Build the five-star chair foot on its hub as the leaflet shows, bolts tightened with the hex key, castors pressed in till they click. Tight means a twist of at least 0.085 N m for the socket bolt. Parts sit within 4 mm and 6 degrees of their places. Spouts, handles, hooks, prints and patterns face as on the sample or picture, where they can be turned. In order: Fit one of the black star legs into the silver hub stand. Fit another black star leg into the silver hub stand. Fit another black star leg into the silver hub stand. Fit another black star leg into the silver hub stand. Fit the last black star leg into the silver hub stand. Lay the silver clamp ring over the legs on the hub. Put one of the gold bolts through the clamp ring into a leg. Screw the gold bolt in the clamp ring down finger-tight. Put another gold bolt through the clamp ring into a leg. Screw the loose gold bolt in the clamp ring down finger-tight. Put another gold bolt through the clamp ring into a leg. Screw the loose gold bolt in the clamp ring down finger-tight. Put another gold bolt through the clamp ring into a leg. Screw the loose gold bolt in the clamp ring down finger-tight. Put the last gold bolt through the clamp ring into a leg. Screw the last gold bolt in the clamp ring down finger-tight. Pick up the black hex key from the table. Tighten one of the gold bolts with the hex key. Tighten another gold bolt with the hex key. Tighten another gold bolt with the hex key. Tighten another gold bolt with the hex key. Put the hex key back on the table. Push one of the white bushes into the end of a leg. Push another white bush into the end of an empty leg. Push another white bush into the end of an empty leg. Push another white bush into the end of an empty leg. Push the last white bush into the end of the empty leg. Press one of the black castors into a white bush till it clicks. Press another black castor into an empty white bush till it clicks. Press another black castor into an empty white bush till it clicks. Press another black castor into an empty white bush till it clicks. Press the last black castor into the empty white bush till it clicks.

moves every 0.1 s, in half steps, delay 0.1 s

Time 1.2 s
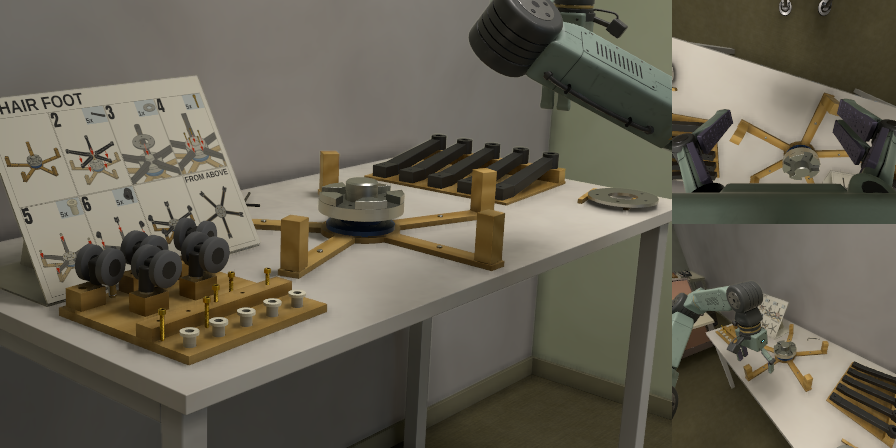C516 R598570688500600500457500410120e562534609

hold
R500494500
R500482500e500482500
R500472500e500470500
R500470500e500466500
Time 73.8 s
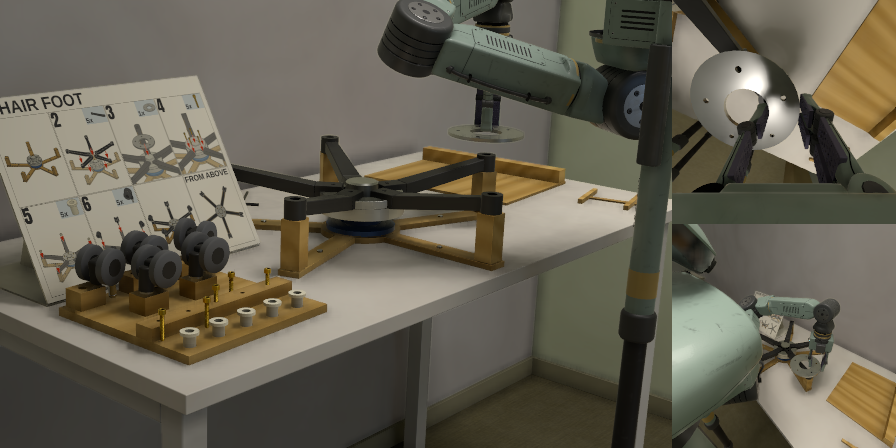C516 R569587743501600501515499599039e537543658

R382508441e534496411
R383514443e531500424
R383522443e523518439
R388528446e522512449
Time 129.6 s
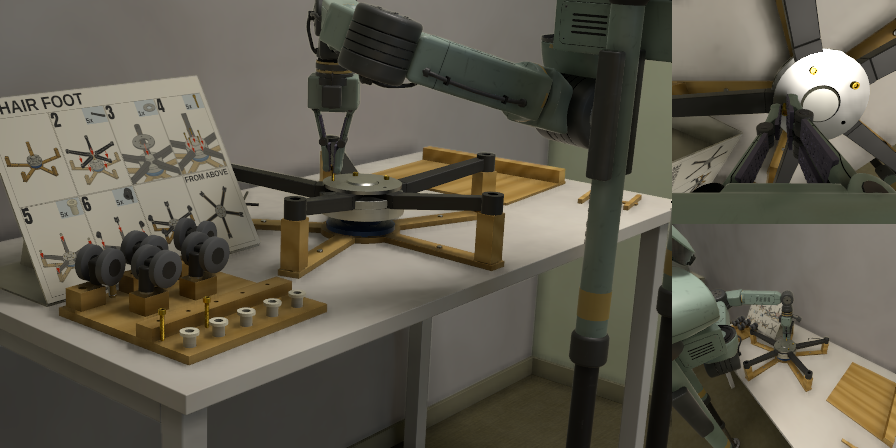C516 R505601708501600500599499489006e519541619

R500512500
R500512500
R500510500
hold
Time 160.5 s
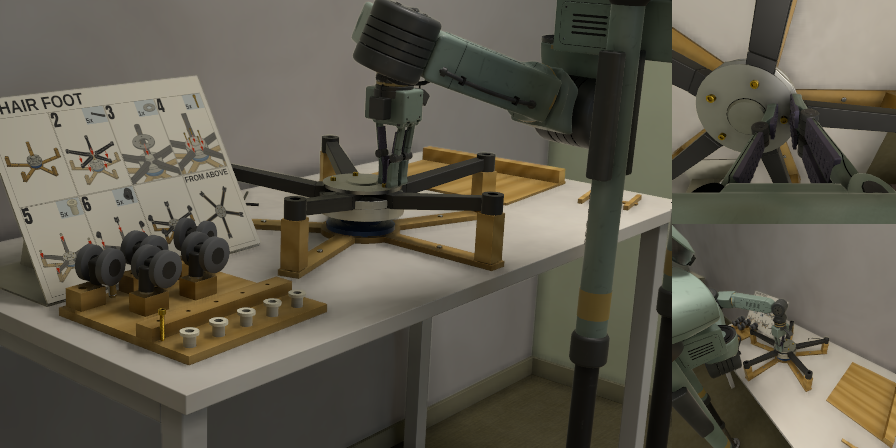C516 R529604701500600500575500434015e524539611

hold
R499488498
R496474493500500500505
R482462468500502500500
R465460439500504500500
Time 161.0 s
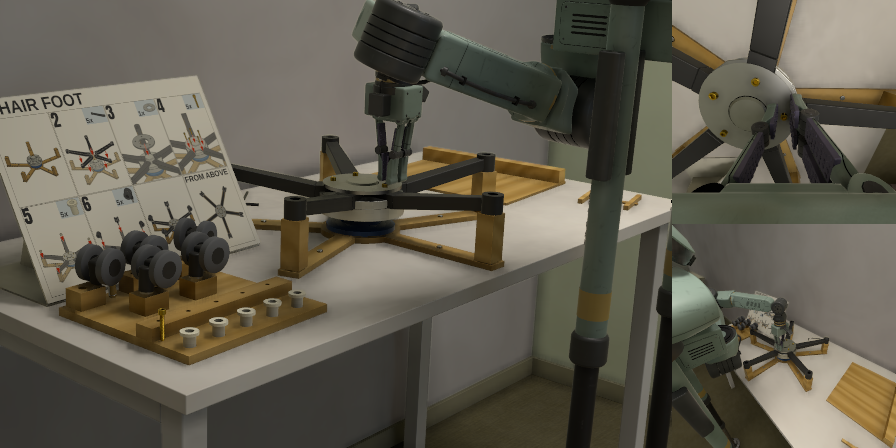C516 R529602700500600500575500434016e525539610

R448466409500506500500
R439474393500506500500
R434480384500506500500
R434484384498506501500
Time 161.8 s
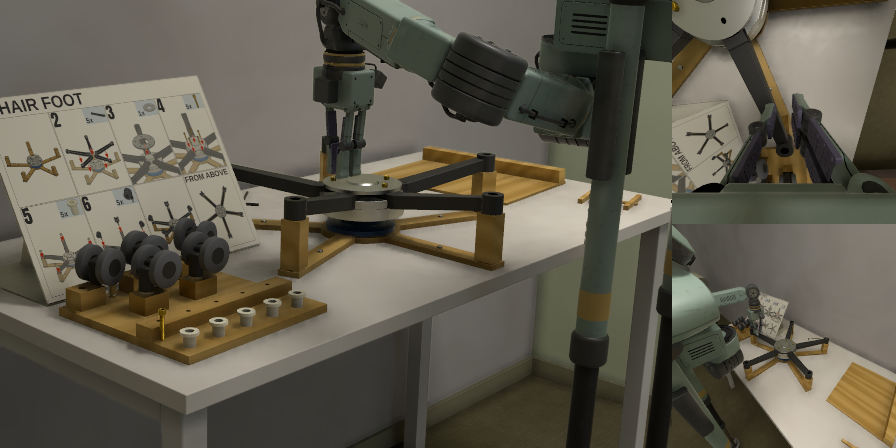C516 R504592657500600501568501427020e553546580

R431504383498506501500e544494479
R431508381498506501500e538484487
R431506381498508501500e524492491
R431508381499508502500
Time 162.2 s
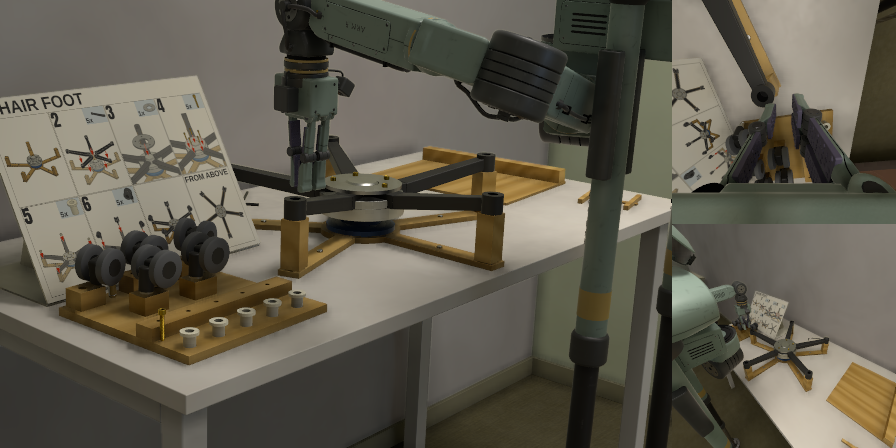C516 R492592636501600501565500424020e560545577

R429512381499508502500
R431518381498506501500
R431522383498506501500
R431524383498508501500
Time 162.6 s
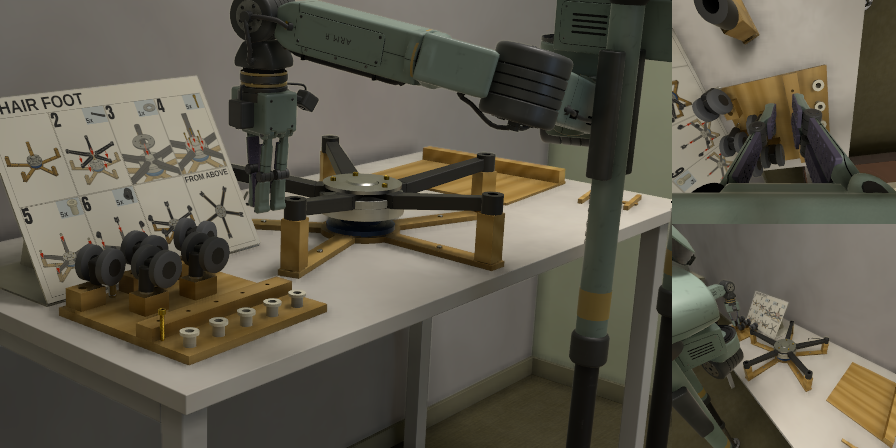C516 R479594611501600501561500421020e560548576

R433528387497508503500
R432532385497506503500
R431534389499506502500
R434538390498508501500
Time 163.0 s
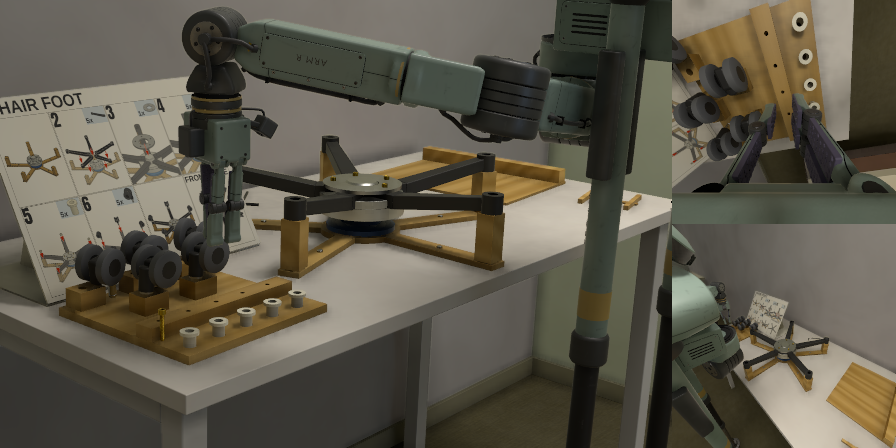C516 R466599588500600501557501418020e554552578

R443542408
R456546430496504501500
R473542460
R487536485497502503500
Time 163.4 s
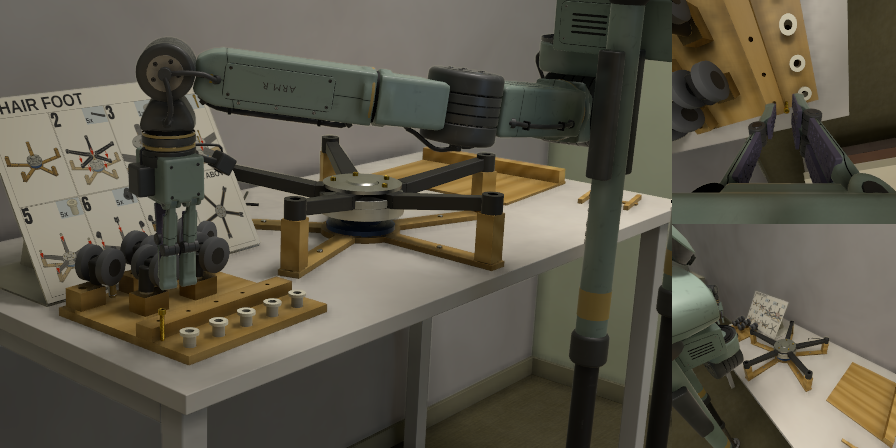C516 R454609567501600502554501416020e541558586

R493520498
hold
hold
hold
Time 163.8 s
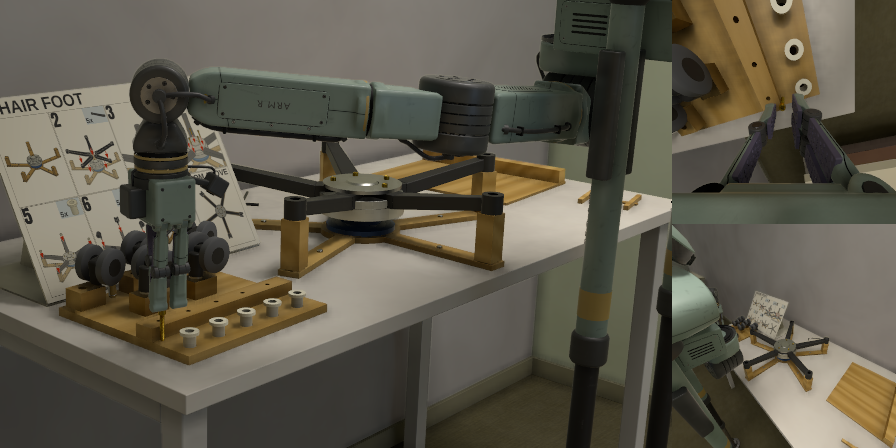C516 R453612566500600500553500415020e541559586

R500500500
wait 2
R499508502
R497514503
R497518503
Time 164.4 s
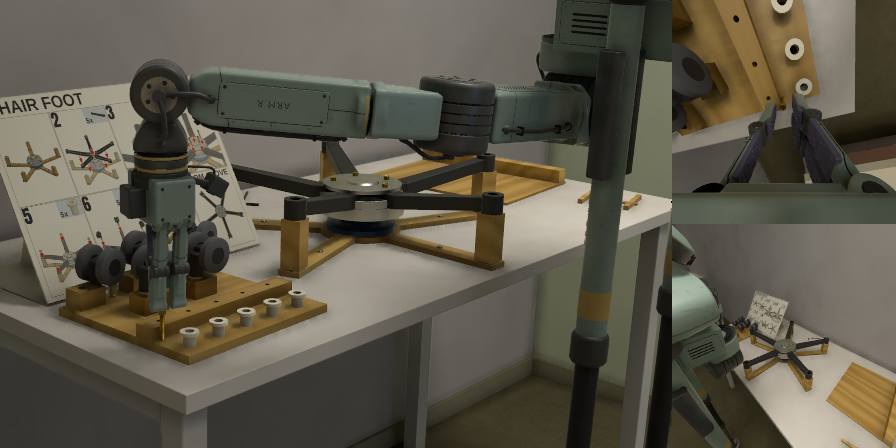C516 R453613566500600500553500415020e541559586

R499516502
hold
R500504500
hold
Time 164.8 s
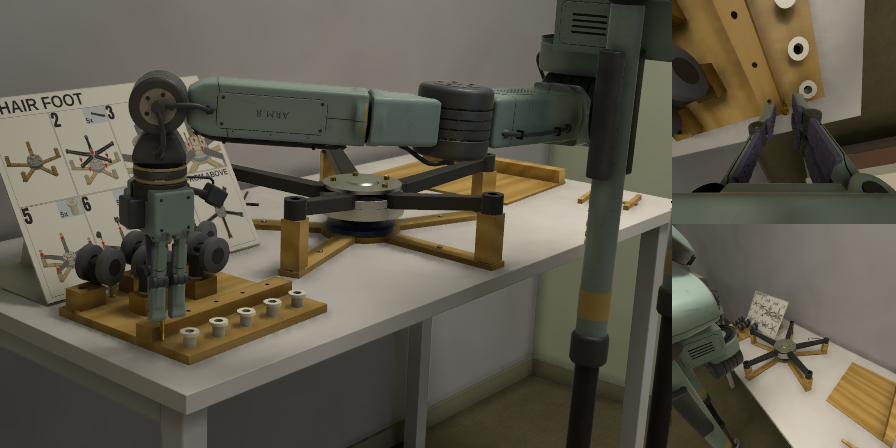C516 R452616567500600500553500415020e541561586

R500500500500500500488
hold
hold
hold
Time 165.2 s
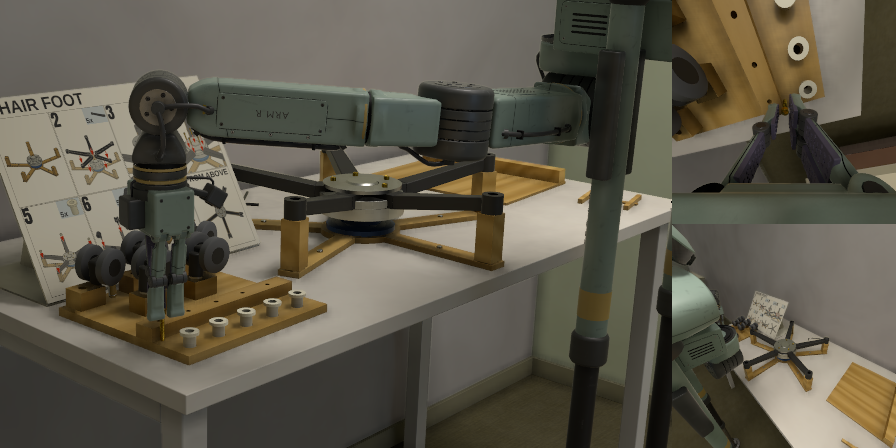C516 R452616567500600500553500416009e541561586

R500500500500500500497
hold
hold
hold
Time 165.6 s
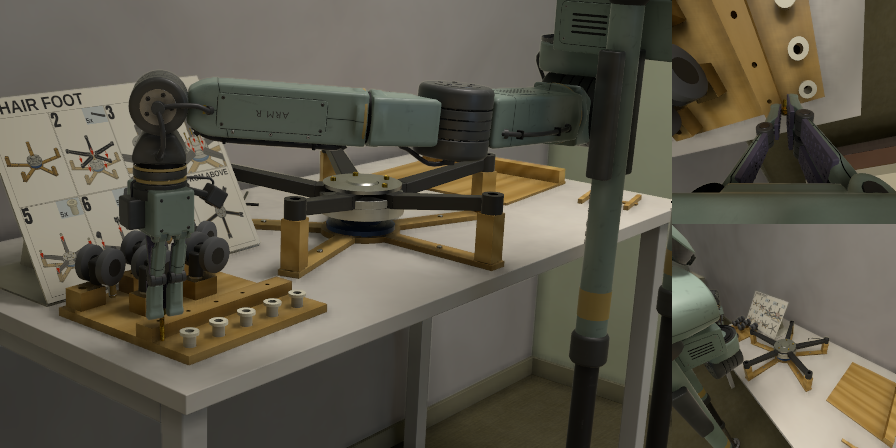C516 R452616567500600500553500416006e541561586

hold
hold
R500486500
R500470500
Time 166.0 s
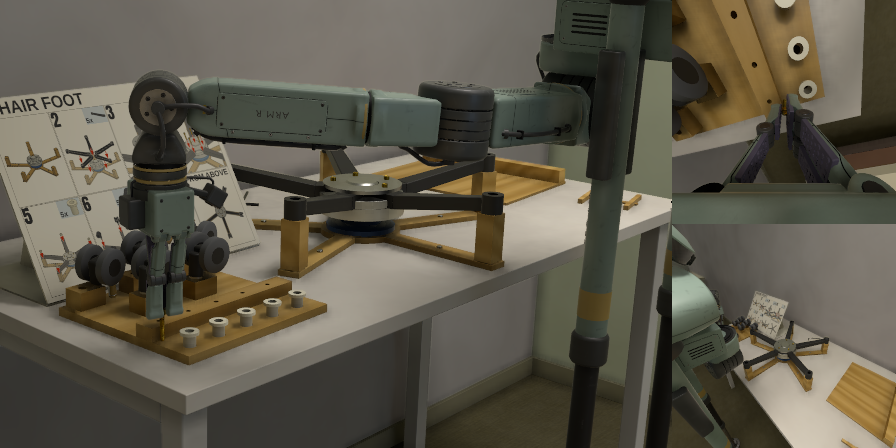C516 R452616567500600500553500416006e541561586

R502442508
R509422522500504500500
R525418555500512500500
R542428584499520498500
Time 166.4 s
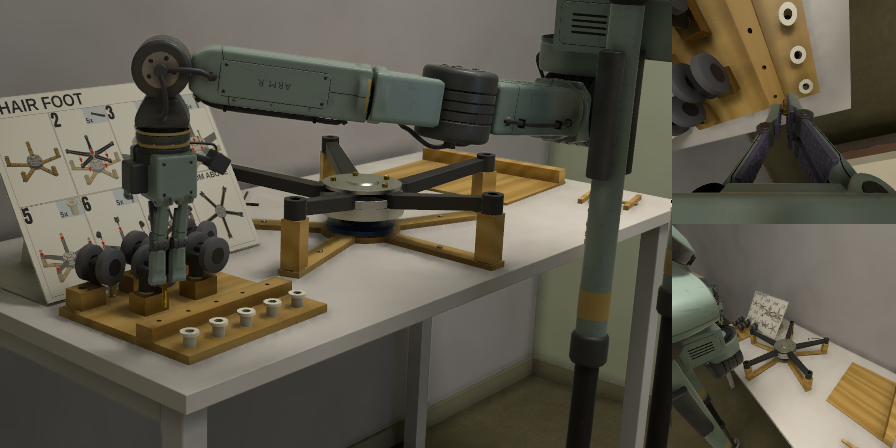C516 R454603570499600500552500414006e541556586

R549438602499526498500
R552442610502526499500
R553446614502526499500
R554450617502526499500
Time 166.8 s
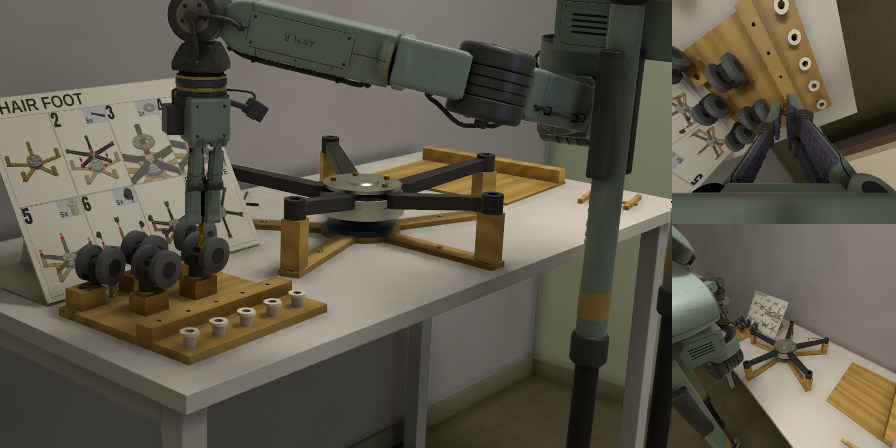C516 R464591591499600499537500407006e551548581

R555458619501526498500
R555466619501526498500
R557472619501526498500
R557478621504526499500
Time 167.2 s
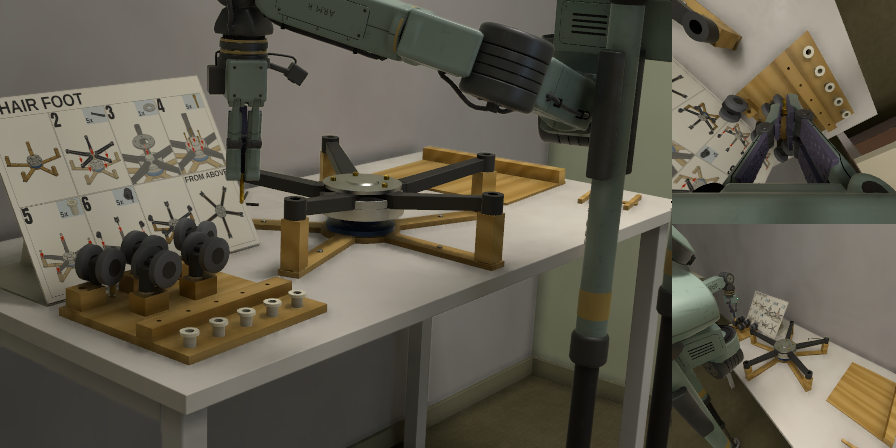C516 R475582615499600499519499402006e555543580

R556484623504526499500
R556490623502526499500
R556494625501526498500
R559498626501526498500
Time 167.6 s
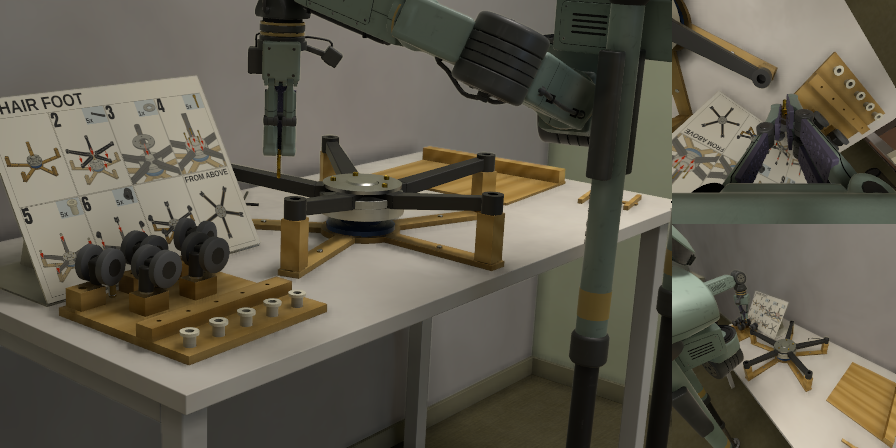C516 R487579639499600499501499400006e554541581

R556506625502526499500e459488531
R556516623502526499500e455490537
R555524621504526499500e448496543
R555532621503526497500e443498548
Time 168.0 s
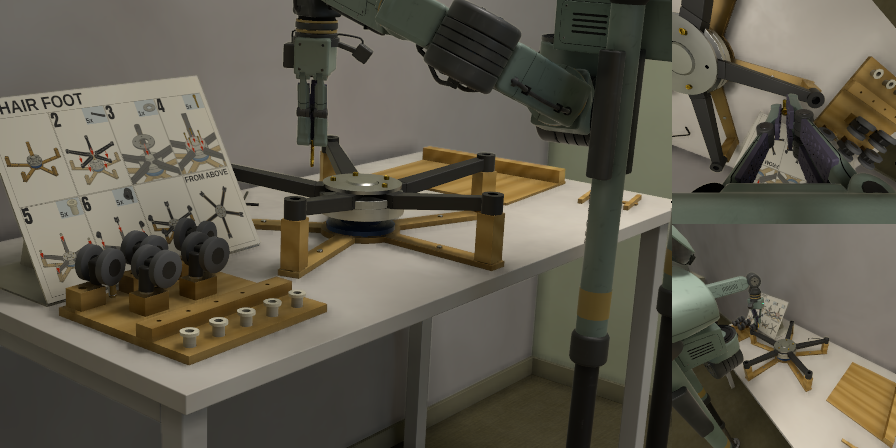C516 R498581664499600499482499402006e545538588

R554536617502526499500
R553538614502524499500
R545538595502522499500
R532534572502516499500
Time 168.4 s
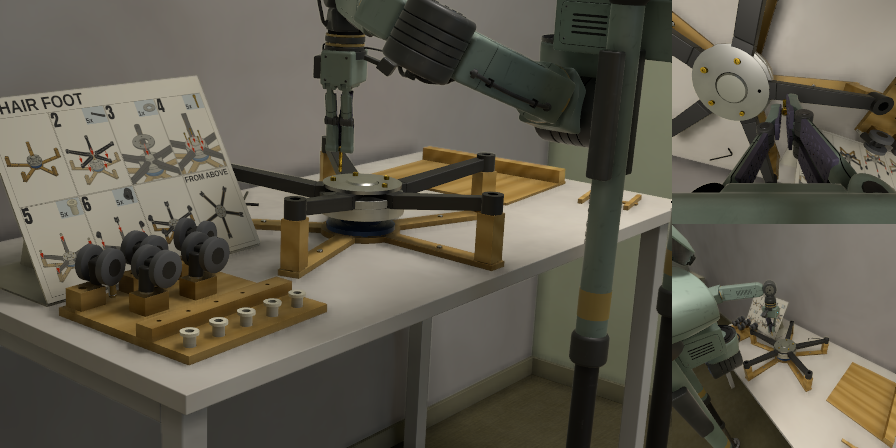C516 R510589690500600499464499407006e531537602

R519532542502510499500
R508528520
R502516506
R501506502
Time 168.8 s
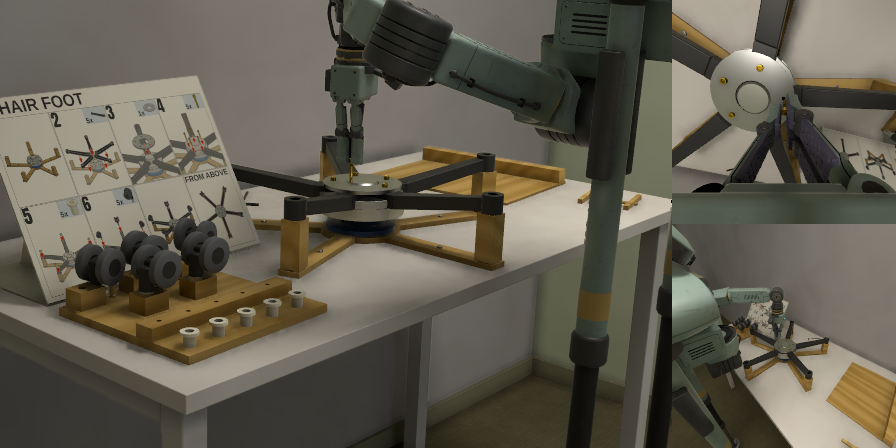C516 R513595695500600500460500409006e527539606

R500500500
hold
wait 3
R500502500
R500506500498500499500
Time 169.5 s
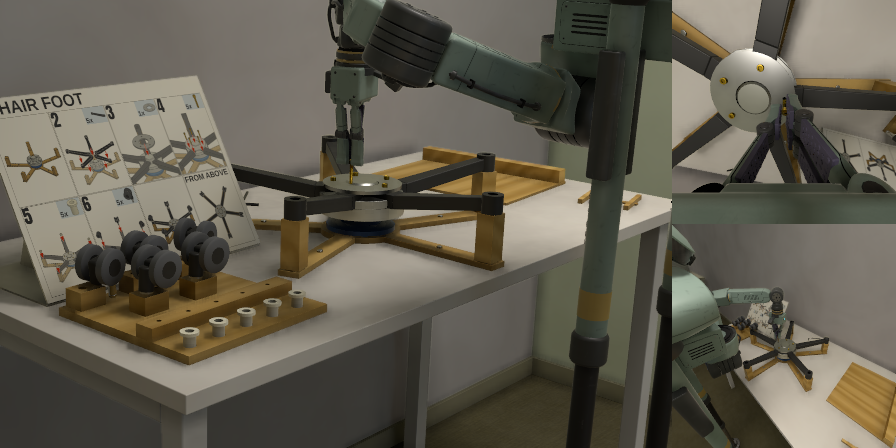C516 R513595695500600500460500409006e527539606

R500510500
R500510500
R500508500
R500506500
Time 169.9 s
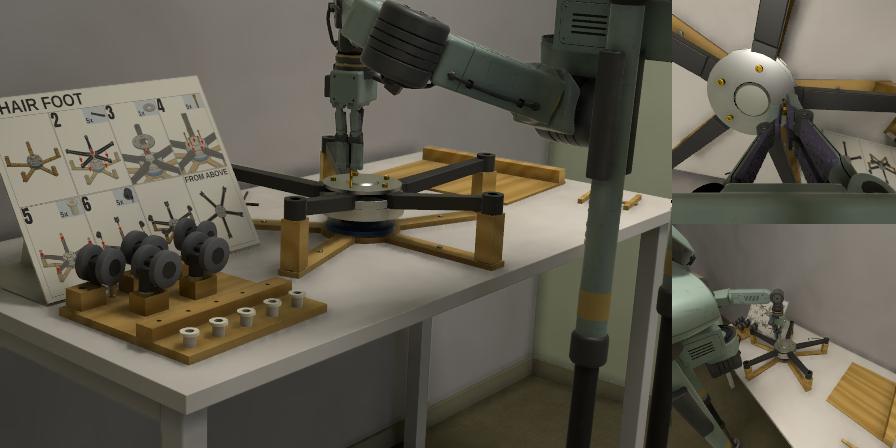C516 R513597695500600499460499409006e526540607

R501506502
R500508500
R498508501
R498510501
